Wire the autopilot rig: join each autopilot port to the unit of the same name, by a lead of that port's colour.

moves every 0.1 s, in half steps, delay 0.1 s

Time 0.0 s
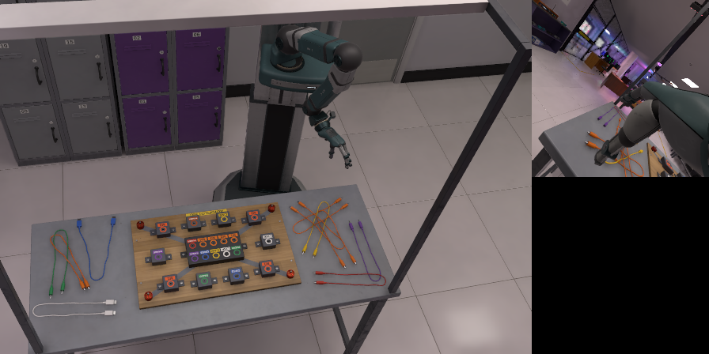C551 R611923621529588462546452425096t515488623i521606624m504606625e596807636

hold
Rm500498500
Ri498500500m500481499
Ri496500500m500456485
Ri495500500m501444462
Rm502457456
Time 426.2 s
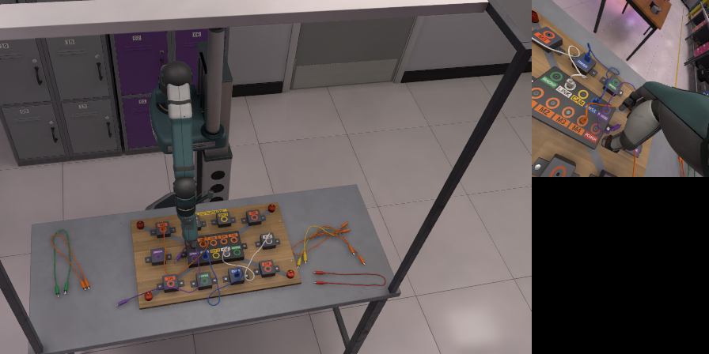C551 R474930525497595531515531406040t515509624i515584626m506544574e455812599

hold
hold
hold
R497502501496498500500t500512500i500489500
R496506500490492501500
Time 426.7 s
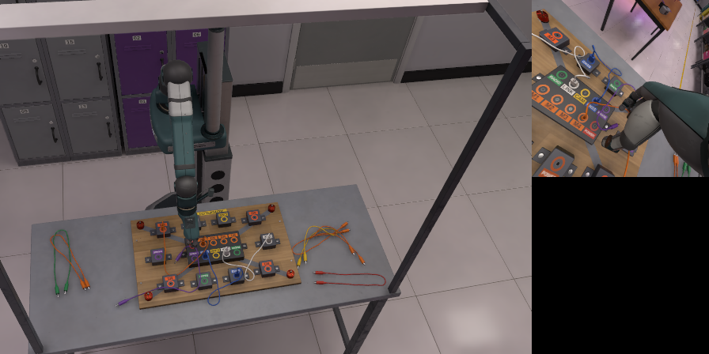C551 R474927525493594533518534408040t515509624i515584626m506544574e455812600

R491510499483486502500t500511500i500489500
R489514498476480505500t500509500i500494500
R487518499474478505500t500508500i500494500
R487520499470476508500t500502500i500494500
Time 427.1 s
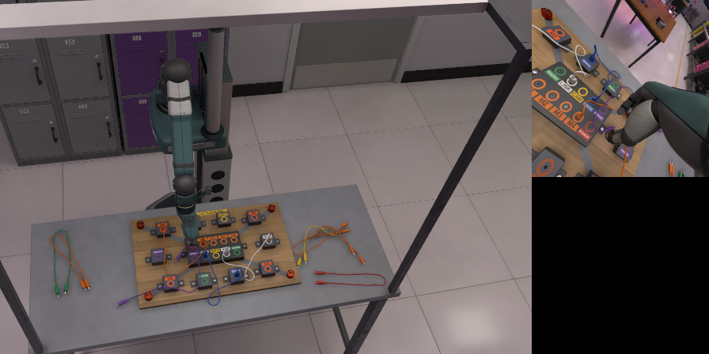C551 R472930524489597522526524406021t515522624i515572626m507544574e455810601

R485520498469476510500t500503500
R485518498469478510500t500506498i501491498
R486520501471480511500t500502500i500499500
R486520501470480512500i500501500
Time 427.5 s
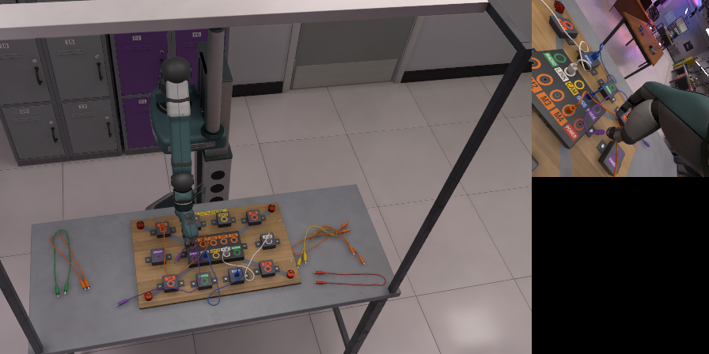C551 R469934523482598498541506409013t515527624i515565625m507544574e454810602

R487522499469480514500
R485522498469482514500
R485526498468482516500
R487532499469484517500
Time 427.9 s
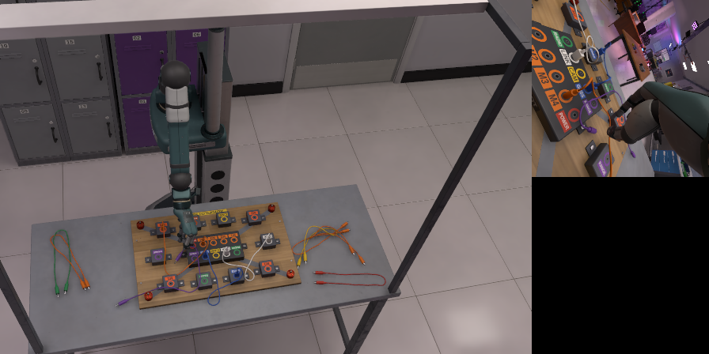C551 R466938522474593473554490416013t515527624i515566625m507544574e454813599

R491544499479490513500
R496550500490494506500
R498542499496498502500
R499526502
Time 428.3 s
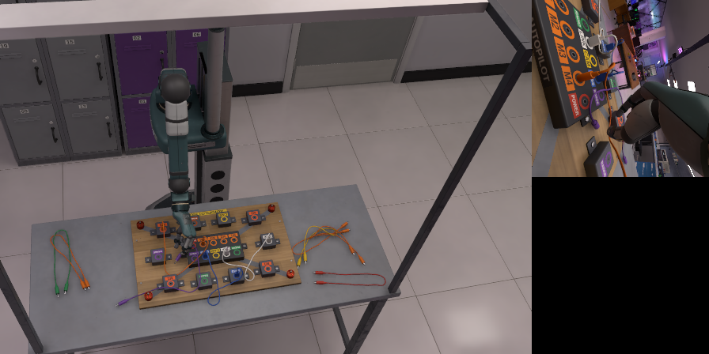C551 R463946521470585457562483423013t515527624i515566625m507544574e454821592

R499512502
hold
hold
hold
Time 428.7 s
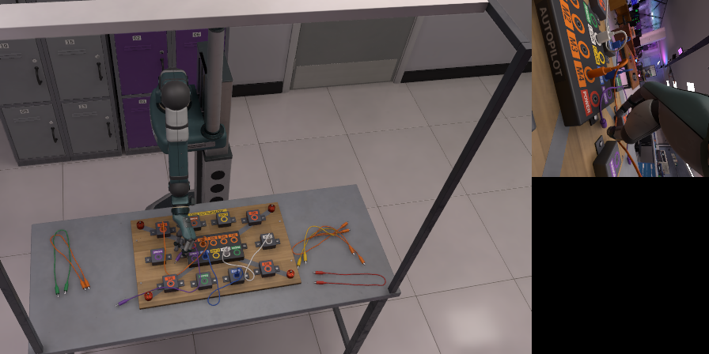C551 R463950521469584456562483423013t515527624i515566625m507544574e455824590

hold
R500510500
R500520500
R500524500
R500520500t500501500i500499500
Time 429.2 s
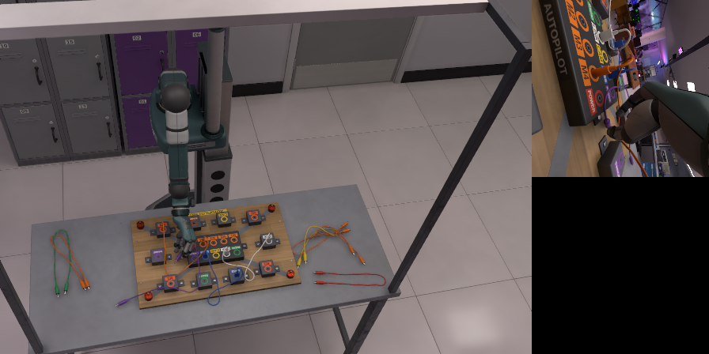C551 R463953521469585456562483423013t515527624i515566625m507544574e455826588

R501516503t501505499i501496499
R499514502t500503500i500497500
R500508500t500504499i500496499
Rt500507498i500493498m500500497
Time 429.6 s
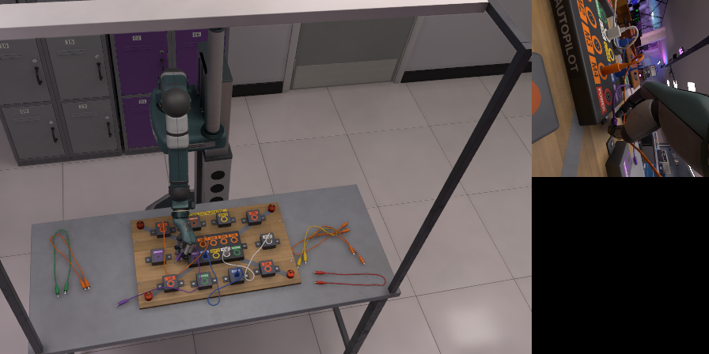C551 R463956521469585456562483423008t515530624i516563625m507544574e455829586

Rt500501500i500499500m500499500
Rt500503499i500497499m500500499
Rt501506498i501494498m500500497
Rt501509498i501492498m500500497
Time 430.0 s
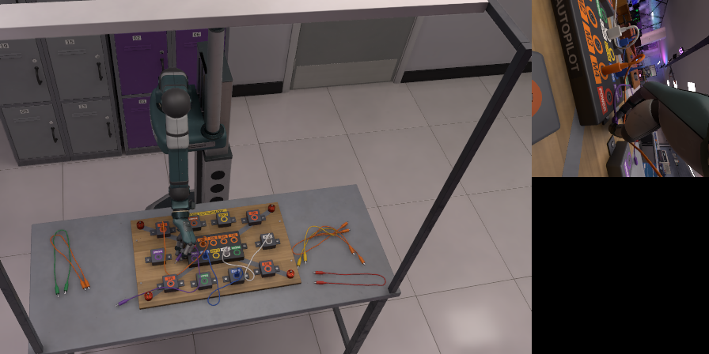C551 R463956521469585456562483423003t515534623i516560624m507543573e455829586

Rm500500497
Rm500500497
Rt500508498i501492498m500500497
Rm500500497
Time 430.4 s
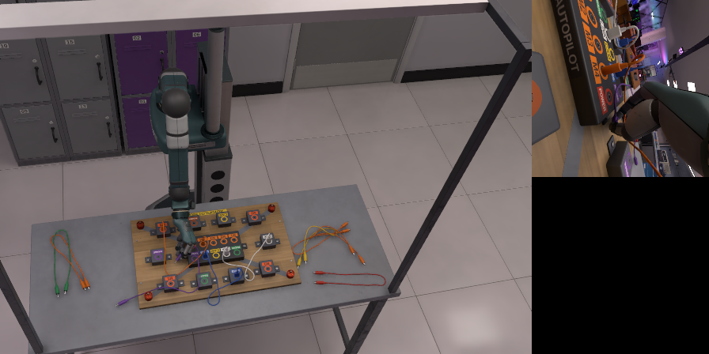C551 R463956521469585456562483423001t516536623i516558624m507544568e455829586

Ri501491497m500500497
R500490500t501509497i502490496m500500497
R500472500t501510497m500500497
R503460499501506491500m500501498
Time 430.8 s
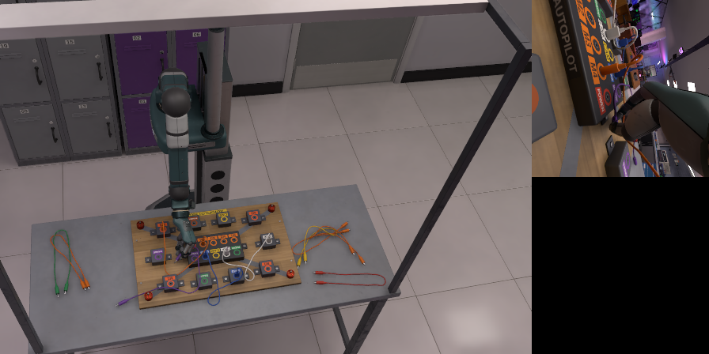C551 R463955521469585456562483423000t515536623i516558624m507544565e455829587

R506458497504514481500
R507466495508520475500i501490497m500501499
R506474494508522470500
R506478494508522470500
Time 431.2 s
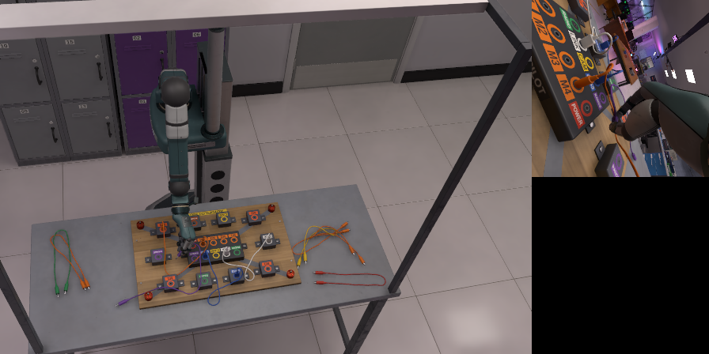C551 R465947520477590462551478417001t515536623i516558624m507545563e454822591

R509478493507522472500
R507480495507522472500
R506480494507524472500
R506480494507524472500
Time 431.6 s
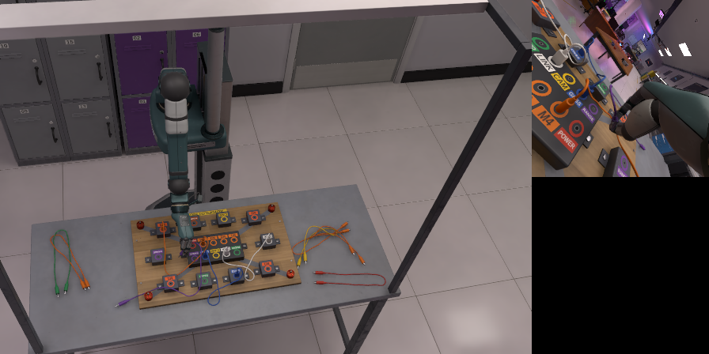C551 R467943519492595470531474409001t515536623i516558625m507545563e454819593

R505482496507524472500
R505482496507524472500
R505484496507524472500
R506490497507524472500
